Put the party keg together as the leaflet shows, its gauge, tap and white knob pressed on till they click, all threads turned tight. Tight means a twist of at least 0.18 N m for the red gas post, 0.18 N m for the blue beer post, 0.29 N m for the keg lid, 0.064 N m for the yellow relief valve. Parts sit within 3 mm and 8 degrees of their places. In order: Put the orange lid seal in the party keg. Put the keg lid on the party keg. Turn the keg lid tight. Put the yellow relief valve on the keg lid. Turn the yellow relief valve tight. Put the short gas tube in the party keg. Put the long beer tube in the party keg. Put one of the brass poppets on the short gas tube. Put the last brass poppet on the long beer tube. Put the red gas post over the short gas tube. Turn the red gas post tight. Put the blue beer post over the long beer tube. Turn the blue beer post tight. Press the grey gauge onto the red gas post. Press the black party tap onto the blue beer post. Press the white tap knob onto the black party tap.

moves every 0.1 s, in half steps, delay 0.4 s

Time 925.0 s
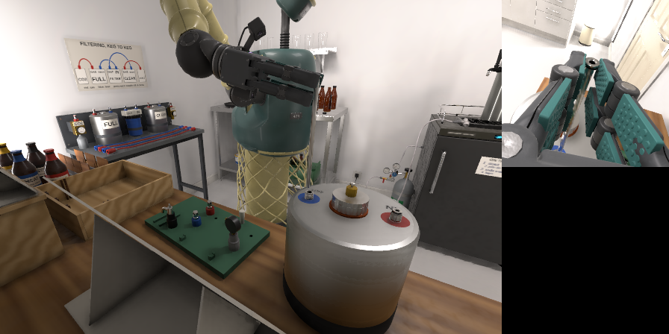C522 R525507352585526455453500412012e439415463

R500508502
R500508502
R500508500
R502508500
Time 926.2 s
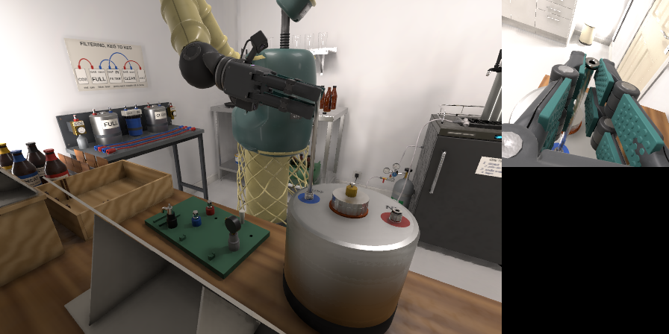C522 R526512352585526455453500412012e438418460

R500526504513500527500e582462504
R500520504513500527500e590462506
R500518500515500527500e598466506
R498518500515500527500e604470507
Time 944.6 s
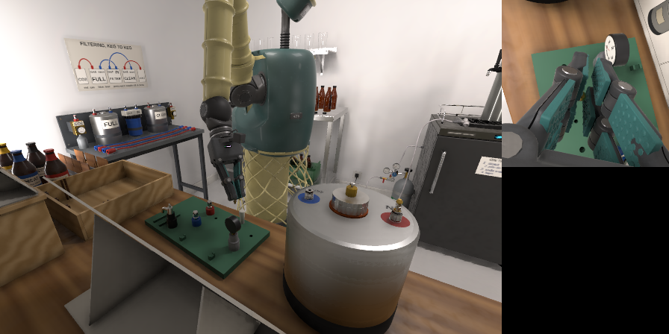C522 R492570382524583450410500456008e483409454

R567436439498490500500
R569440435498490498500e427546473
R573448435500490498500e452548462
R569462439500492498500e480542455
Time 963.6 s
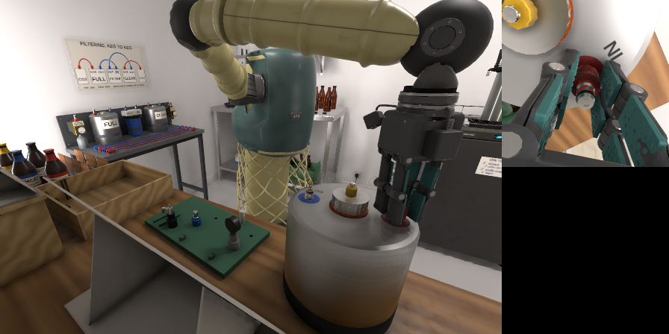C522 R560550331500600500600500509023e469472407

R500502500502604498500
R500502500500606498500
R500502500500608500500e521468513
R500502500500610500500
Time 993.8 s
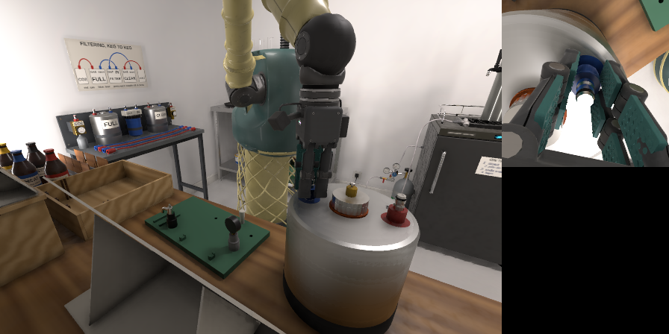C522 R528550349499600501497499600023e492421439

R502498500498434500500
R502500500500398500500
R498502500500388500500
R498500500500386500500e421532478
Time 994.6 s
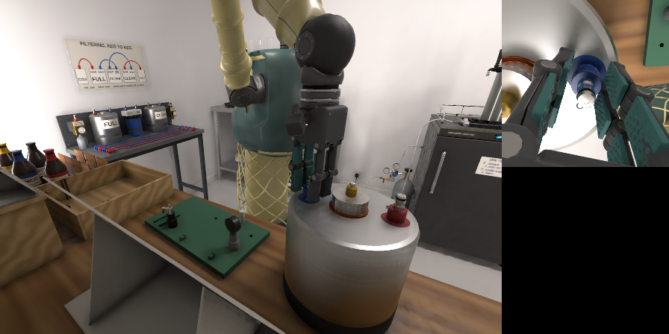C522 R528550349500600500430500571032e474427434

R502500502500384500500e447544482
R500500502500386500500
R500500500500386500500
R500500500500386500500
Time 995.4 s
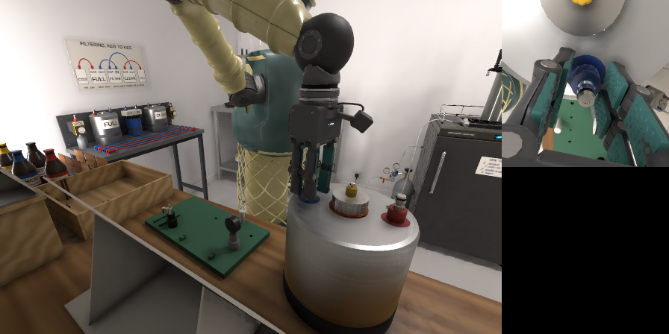C522 R529549349500600500432500426032e451443427

R498502500500390502500e480532491
R500500500500392502500
R504498502500394500500
R502498502500396500500
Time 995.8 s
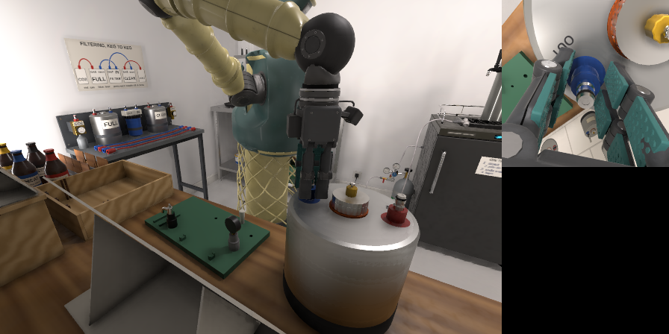C522 R529549349500600500509500400032e444452424

R500502502500394502500
R502500500500396502500
R502500500500424500500
R502498500500466500500
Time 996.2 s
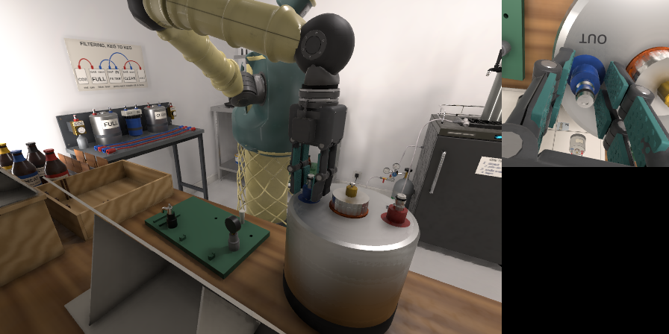C522 R529549349500600500578500438032e439459422

R500500502
hold
R502500502500500500480
hold
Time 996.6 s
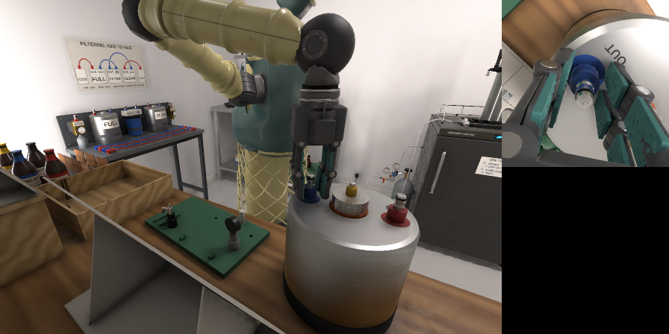C522 R529549349500600500600500506032e436465421

hold
hold
hold
R502500500500528500500
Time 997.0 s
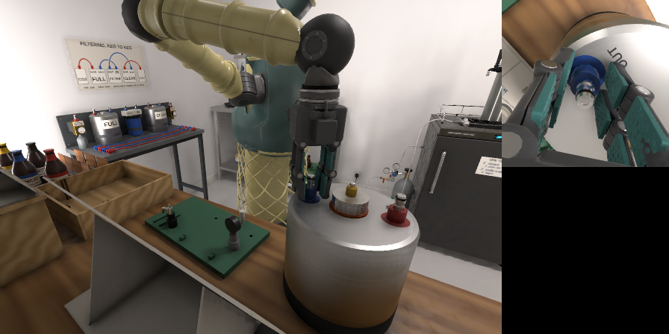C522 R529550349500600500600500508028e436465421

R502500500500570500500e512478505
R502500500500596500500
R500500500500602498500
R500502500500606498500
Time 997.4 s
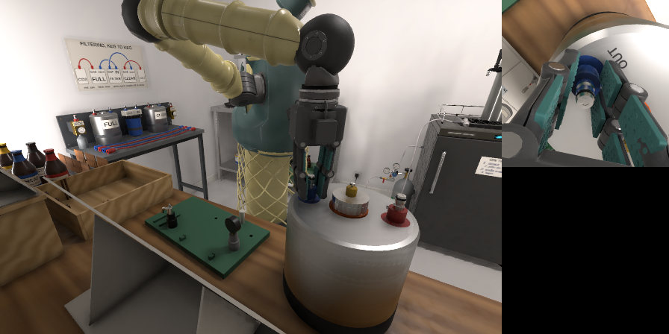C522 R529550349500600500600500500023e436465421

R500502500500608498500e520466509
R502502500500608498500
R502502500500610500500
R502500500500610500500
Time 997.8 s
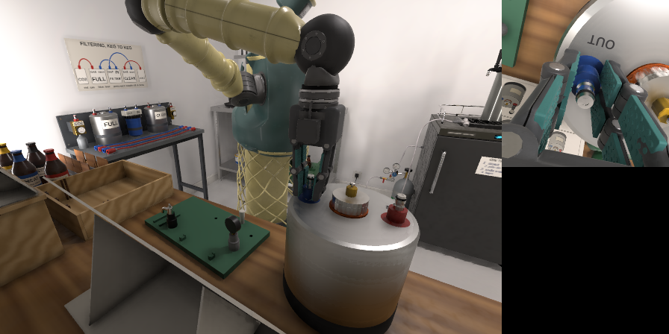C522 R529550349500600500580500440023e439460422

R500500500500610498500
R502500500500610500500e531460513
R500500500500608500500
R502500500500608498500
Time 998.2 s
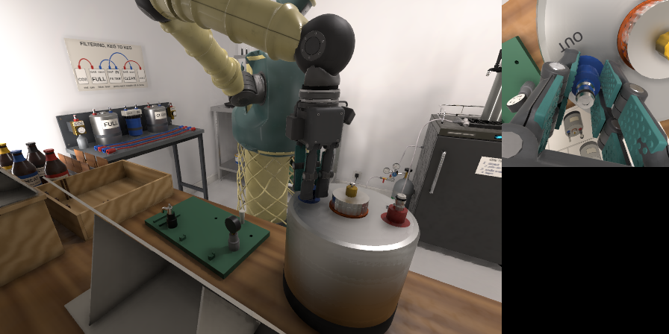C522 R529550349500600500510500401023e444453424

R502500500500612500500e543456518
R502500500500614500500
R502500500500616498500
R502500500500614498500e557454521
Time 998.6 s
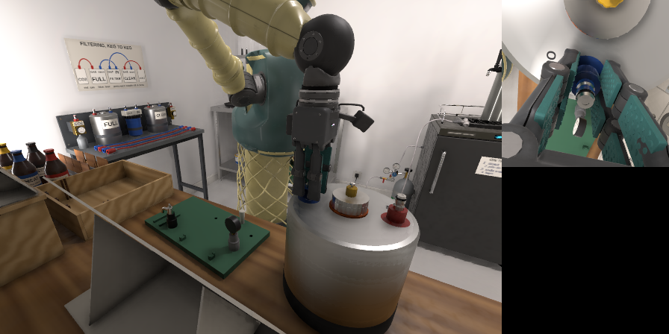C522 R529550349500600500435500424023e450445426

R502500500498614500500
R502500500498614500500
R502500500500616500500
R502500500500614500500e575464523
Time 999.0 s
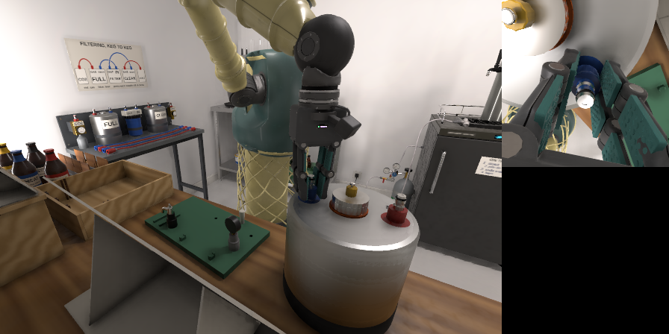C522 R529550349500600501400500500023e459436430

R502500500498614500500
R502500500498612500500
R502500500498576500500e557482517
R502500500498530500500
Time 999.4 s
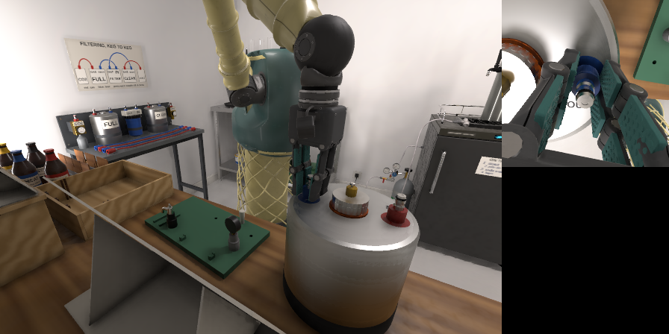C522 R528550349500600501444499583023e478426435

hold
hold
R502500500498498500510
R502500500498498500509
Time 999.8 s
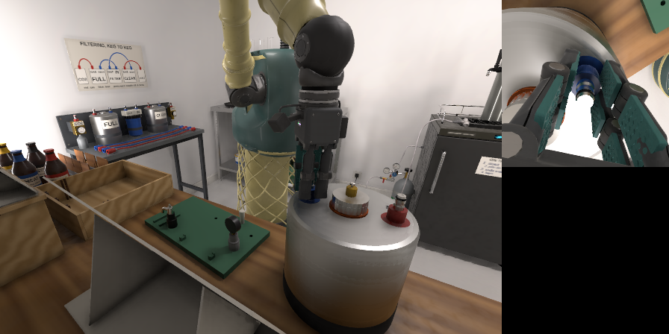C522 R528550349500600500496500600023e488422438

hold
R500498500500500500500
R500498500500482500500
R500500500500438500500
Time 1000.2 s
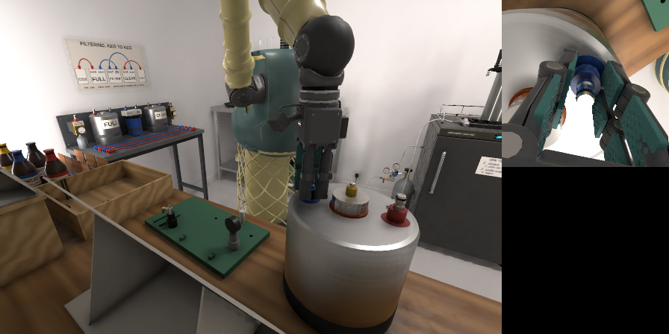C522 R529550349500600500496500600033e489422438

R500500502500402502500e433522483
R498500500500386502500
R500498500500386500500e425532479
R502498500500386500500
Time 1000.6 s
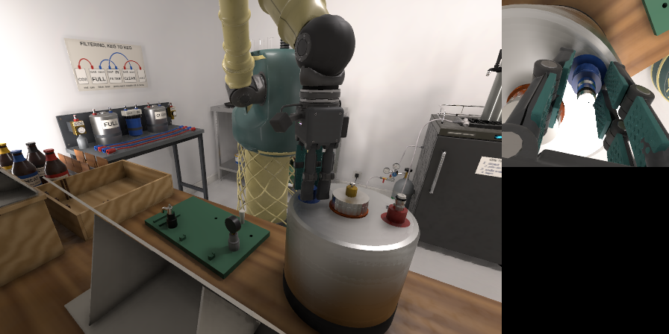C522 R529550349500600500485500599032e488422438

R500500502500386500500
R500502500500386500500e437542479
R500500500500386500500
R502500502500386502500
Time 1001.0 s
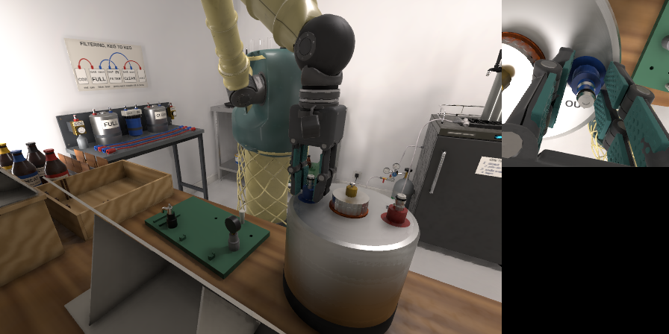C522 R529550349500600500416500554032e473428434

R500500502500386502500
R500500500500390500500e459542484
R500500500500390500500
R502500500500392500500
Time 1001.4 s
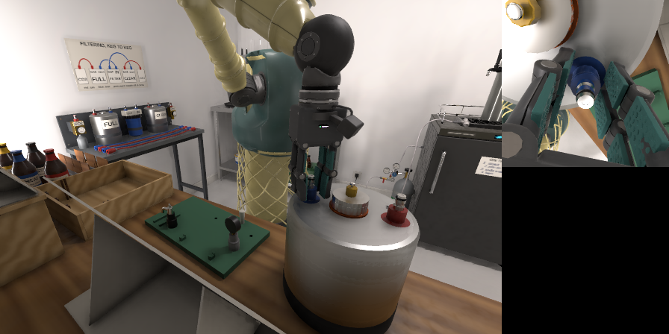C522 R529550349500600500408500461032e456439428

R502500502500392500500
R500500500500392502500e474536489
R500500500500390502500
R502500502500390500500
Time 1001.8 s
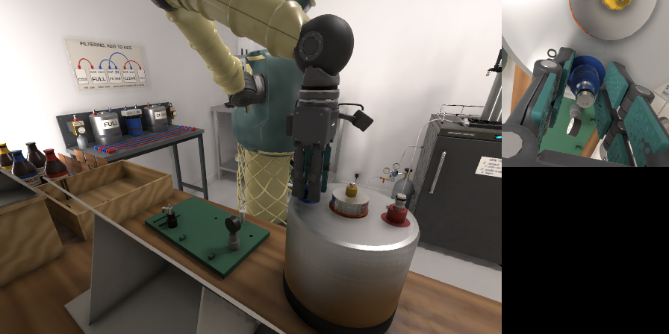C522 R529550349500600500467500406032e447448425

R502500502500390500500
R500500500500392500500e484526491
R500500500500394502500
R502500502500396502500
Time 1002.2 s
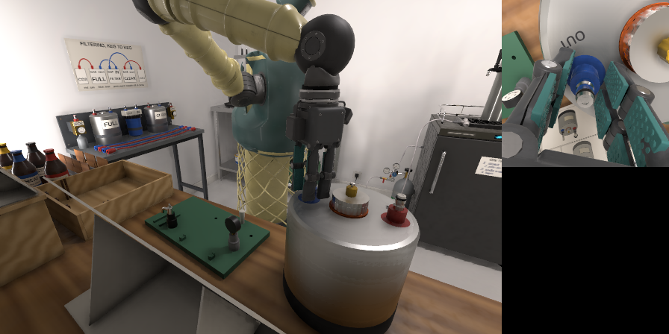C522 R529550349500600500537500407032e443454423

R502500502500396500500
R500500500500420500500
R500500500500460500500
hold
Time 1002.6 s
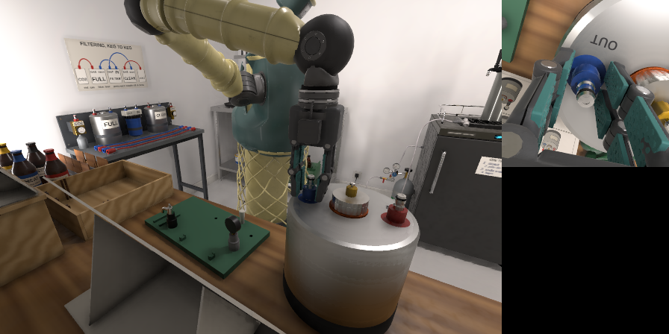C522 R529550349500600500593500462032e438461422

hold
hold
R502498500500500500480
hold
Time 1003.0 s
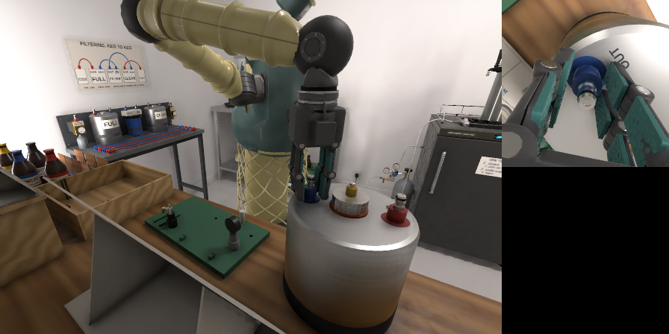C522 R529550349500600500600500508032e436466420

hold
hold
hold
hold
R500500500500524500500
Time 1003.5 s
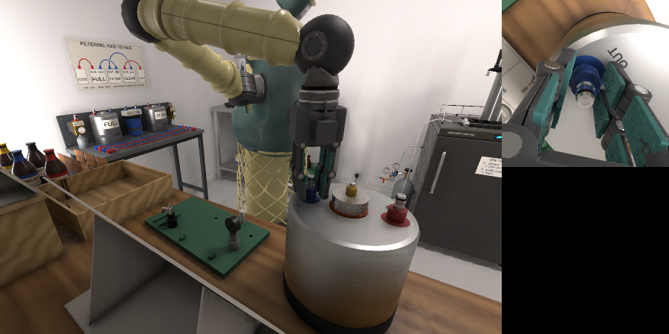C522 R529550349500600500600500508024e436465420

R500500500500566500500
R502502500500594500500
R502502500500602500500
R502502500500606500500e518468509
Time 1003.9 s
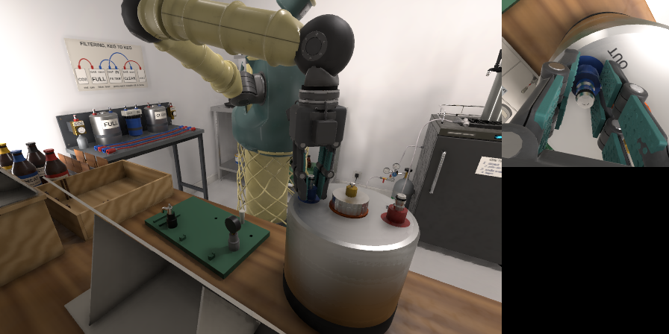C522 R529550349500600500600500501023e436465421

R500502500500608498500
R500502500500608498500
R500502500500610500500
R502502500500610500500e526464511
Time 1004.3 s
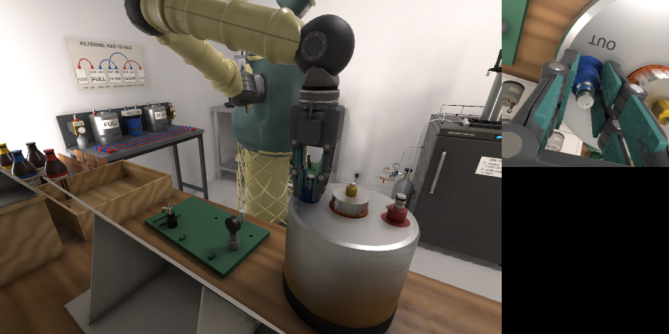C522 R529550349500600500581500441023e438461421

R502502500500608500500
R502502500500610500500
R500502500500610498500e533458514
R500502500500608498500
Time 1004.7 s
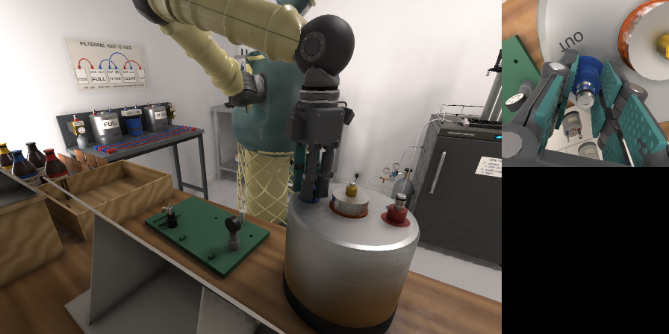C522 R529550349500600500512500401023e443454423

R502502500500612500500
R502502500500614500500
R502502500500614500500e551456518
R502502500500614500500
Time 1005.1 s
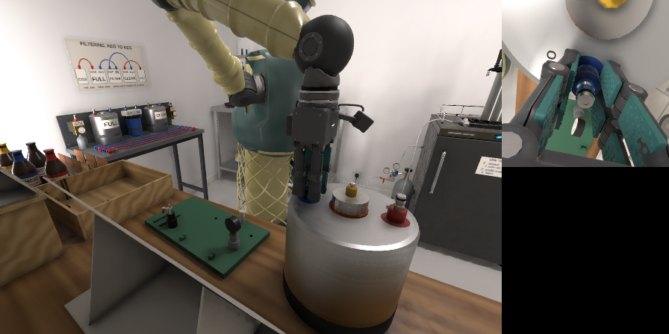C522 R529550349500600500436500423023e449446426

R502502500500614498500e561456521
R502502500500614498500
R502502500500616500500
R502502500500616500500
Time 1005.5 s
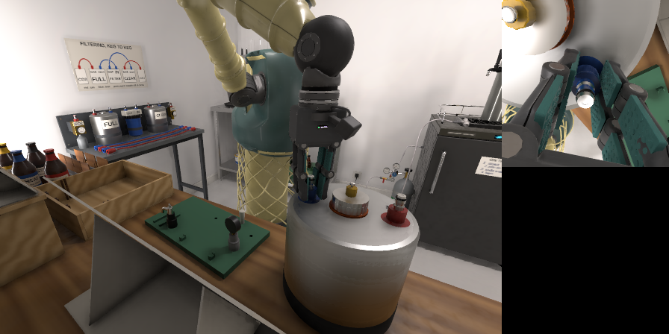C522 R529550349500600500400500498023e459437429

R502502500500614500500e579466524
R502502500500612500500
R502502500498580500500
R502500500498534500500
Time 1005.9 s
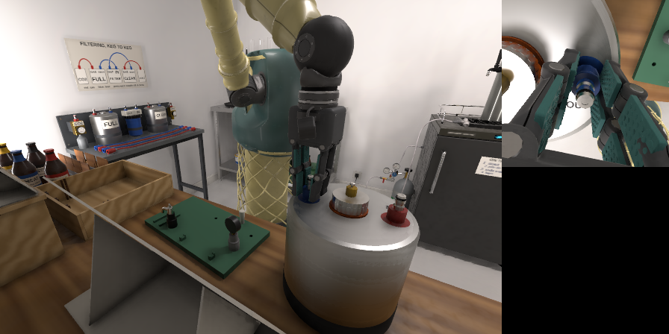C522 R528550349500600500434500575023e472428433

hold
hold
R502500500500500500510
R502500500500500500509
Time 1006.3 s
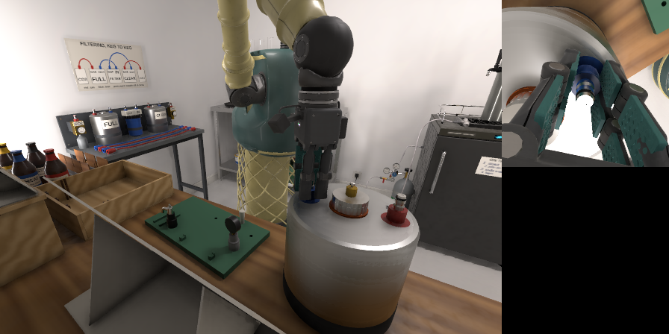C522 R528550349500600500495500600023e487423438

hold
hold
R500498500498484500500
R500500500498442502500
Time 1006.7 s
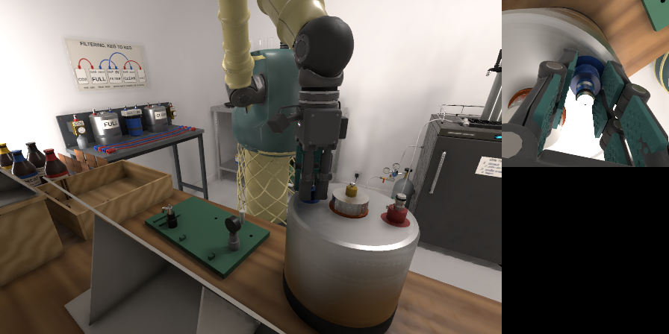C522 R529551349500600501496499600032e488423438

R500500502500404502500e437520483
R498500500500388500500
R500498500500386500500
R500500500500386502500e431538479
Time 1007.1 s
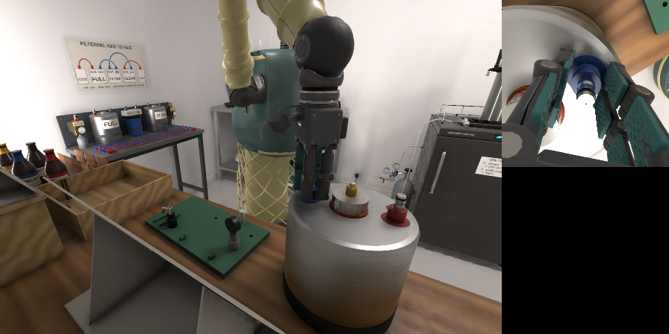C522 R529550349500600500486500599032e487423438

R502500500500386502500
R502500500500386500500e439542481
R500500502500386500500
R500500502500384500500
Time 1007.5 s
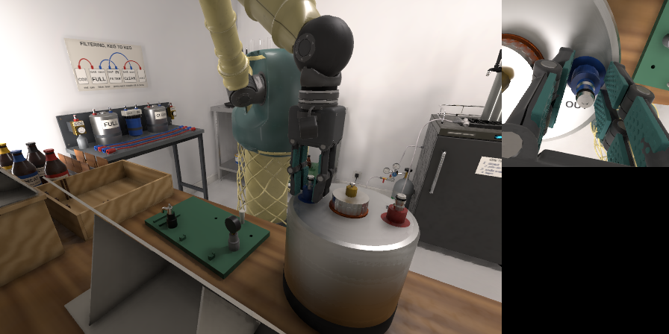C522 R529550349500600500417500556032e471429433

R500500500500386502500e453542482
R500502500500388502500
R502500502500390500500
R500500502500390500500
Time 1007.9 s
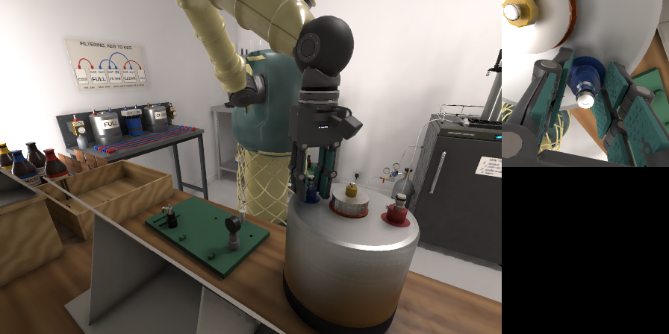C522 R529550349500600500407500463032e455440428

R500500500500392500500e472536489
R502500500500392502500
R504500502500392502500
R502500502500392500500
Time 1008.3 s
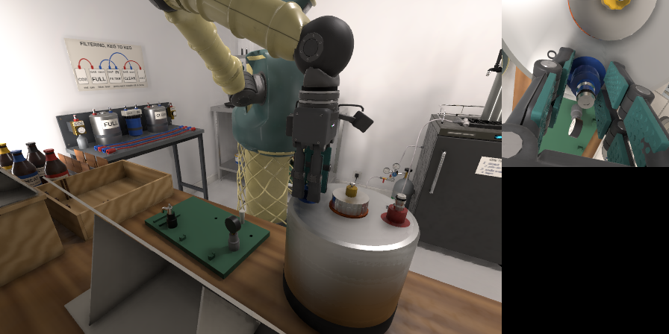C522 R529550349500600500455500410032e448447426

R500500500500394500500
R500500500500396502500
R502500502500396502500
R504498502500396500500
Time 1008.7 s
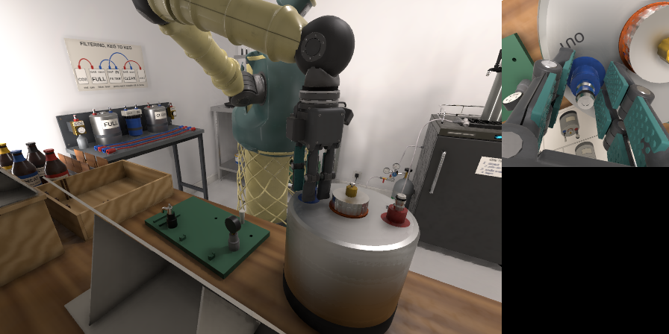C522 R529550349500600500535500406032e442455423

R500500500500396500500
R500500500500412500500e492516496
R500500500500452502500
R502498502500486500500
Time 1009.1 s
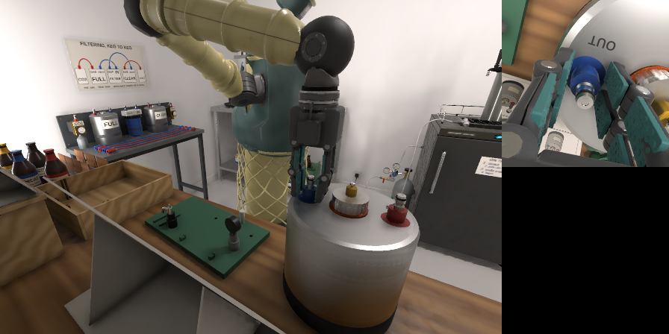C522 R529550349500600500591500458032e438462421

R502498502500498500500
hold
R500500500500502500480
hold
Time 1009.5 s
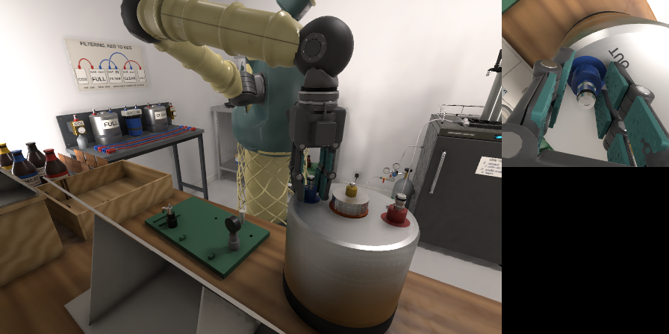C522 R529550349500600500600500508032e436466420

R502498502500500500500
hold
R502498502500516500500
R502498502500556500500
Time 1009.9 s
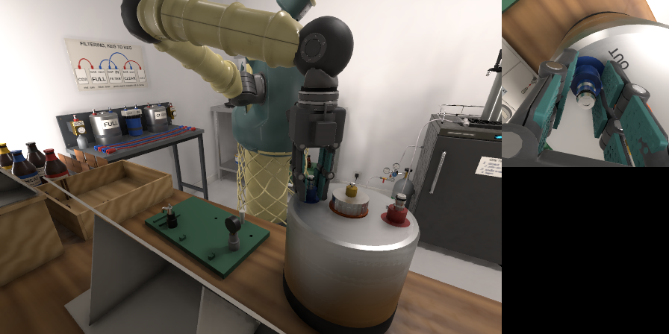C522 R529550349500600500600500507024e436466420

R502500502500588500500
R502500500500600500500
R502502500500604500500
R500502500500604498500
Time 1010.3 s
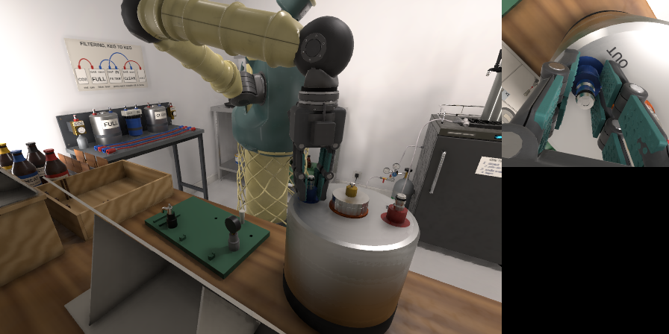C522 R529550349500600500600500497023e436466420

R500502500500602498500
R500502500500604498500e522466511
R500502500500604498500
R502502500500604500500
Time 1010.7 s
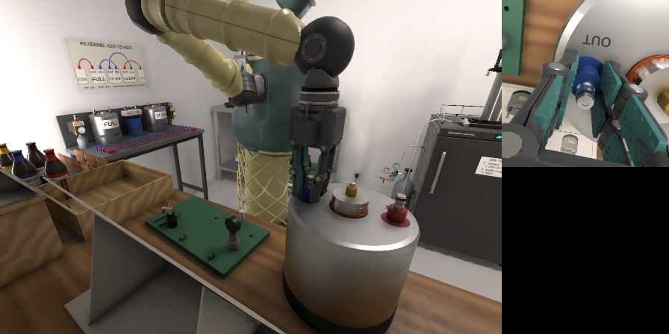C522 R529550349500600500564500423023e440459422

R502502500500602500500
R502502500500602500500
R500502500500602500500e532462511
R500502500500604498500
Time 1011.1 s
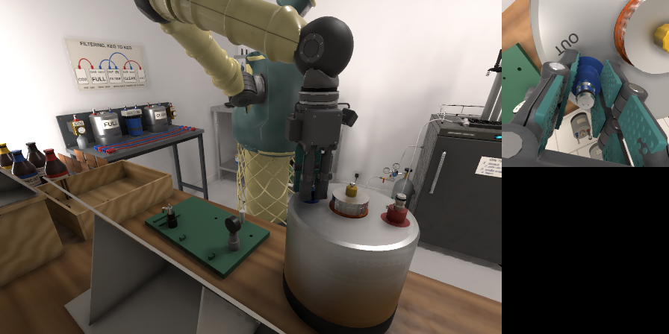C522 R529550349500600500492500400023e444452424

R502502500500604498500
R502502500500604498500e541460516
R502502500500602498500
R502502500500602498500
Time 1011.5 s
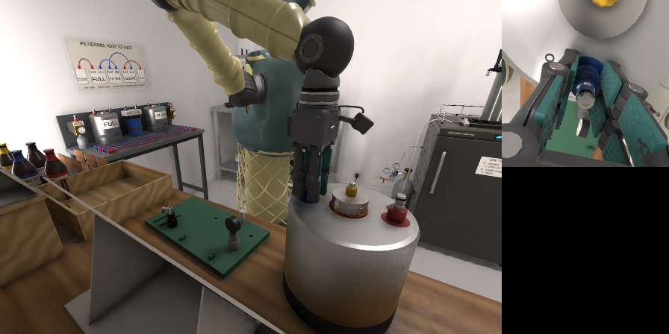C522 R529551349500600500425500434023e451444426

R502502500500602498500
R502502500500602498500e557460519
R502502500500592500500e551468516
R502502500498568500500e520488507
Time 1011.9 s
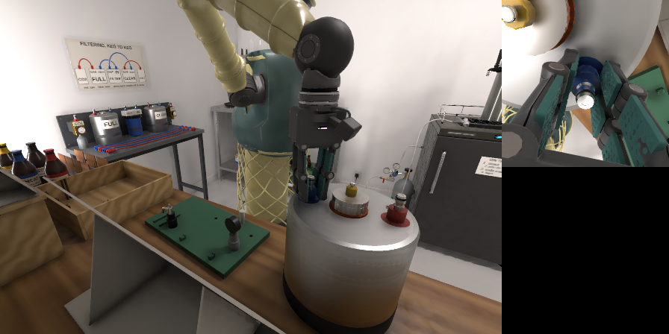C522 R529551349500600500400500496023e458438429

R500502500498546500500e494502500
R500502500500538500500e486506495
R500502500500538500500e490506498
R502502500500536500500
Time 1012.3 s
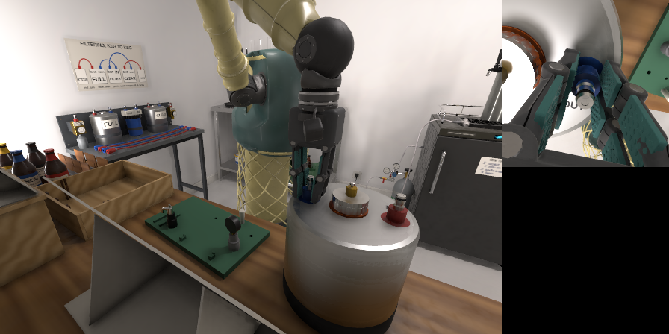C522 R529551349500600500425500566023e469430432

R502502500500536500500e508496502
R502502500500538500500e498500500
R500502500500534500500e492504498
R500500500500498500500e500500500
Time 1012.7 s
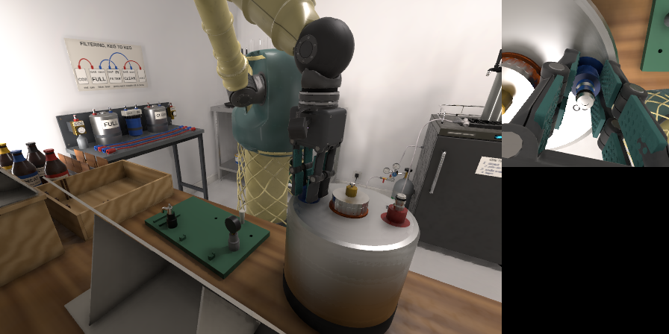C522 R529551349500600500443499582023e468431432

hold
hold
hold
hold
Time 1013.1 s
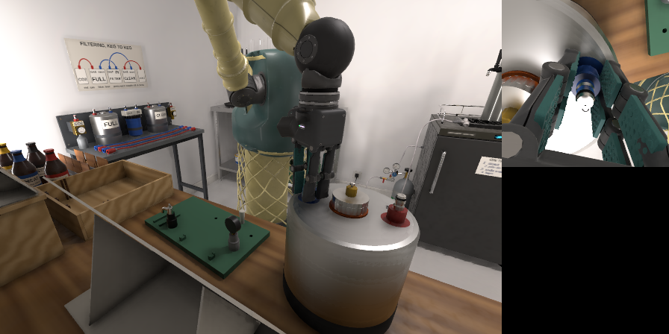C522 R529551349499600500461499592023e468431432

R500500500500498500531
hold
hold
hold
hold
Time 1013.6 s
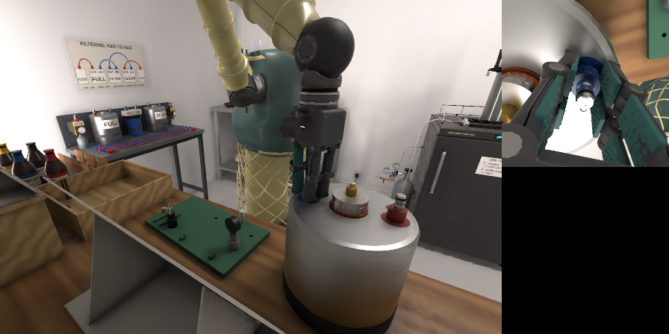C522 R528551349500600500458499591029e468431432

R504480498
R502454500
R492430504496498504500
R473422513494494510500
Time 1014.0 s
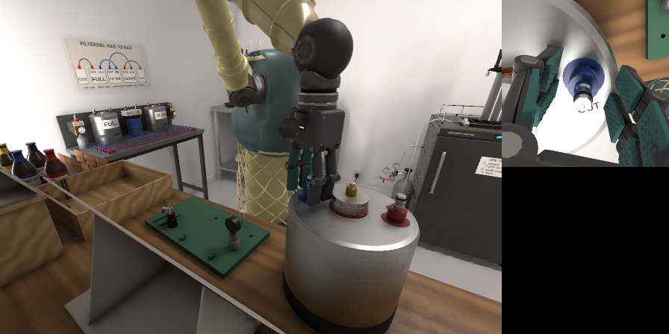C522 R528551349499600501457499590053e468431432

R449448524491488518500
R425486531487482523500
R416520532485480527500
R418536532483480527500
